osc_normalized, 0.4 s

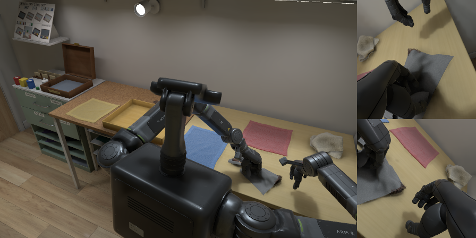R 521 -279 836, 0 0 -100, 95 32 0, 36, tips 15 21 124, 21 73 126, 4 72 126, -12 73 122, -28 75 109. L 538 -97 776, 0 0 -100, -47 88 0, 17, tips 15 -24 124, 15 -69 126, 6 -43 74, -10 -40 66, -22 -40 59. Base. Camera -337 -272 1602, 71 46 -54, 54 -84 -1

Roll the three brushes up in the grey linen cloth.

[0.000, 0.000, 0.000, 0.000, 0.000, 0.000, 0.25, 0.000, 0.000, 0.000, 0.000, 0.000, 0.000, 0.000, 0.000, 0.000, 0.000, 0.000, 0.000, 0.000, 0.000, 0.000, -0.003, -0.003, -0.011, 0.003, 0.004, -0.001, 0.64, 0.000, 0.000, 0.000, 0.000, 0.000, 0.000, 0.000, 0.000, 0.000, 0.000, 0.000, 0.000, 0.000, 0.000, 0.000, 0.000, 0.000, 0.000]
